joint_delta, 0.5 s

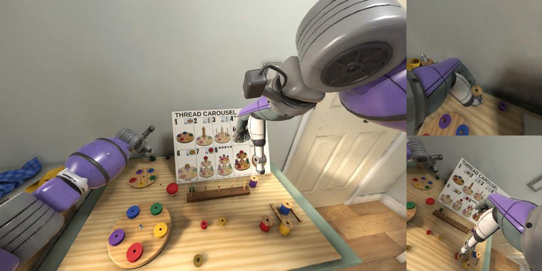R joints 140 55 -73 131 -98 98 -106, 441 -151 280, 0 0 -100, 100 0 0, 96, tips 15 -12 123, 21 106 124, 4 106 125, -13 107 122. L joints 100 21 -58 53 31 -57 85, 788 166 61, 33 -37 -87, -74 -67 0, 26, tips 15 -18 124, 15 -75 126, 6 -43 75, -10 -40 66. Torso joints 332. Base. Head -8 29. Camera 202 -13 459, 87 -13 -48, -15 -99 0

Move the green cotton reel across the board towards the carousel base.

L484493499485485526508499t500499500i500501500m500500500r500499500
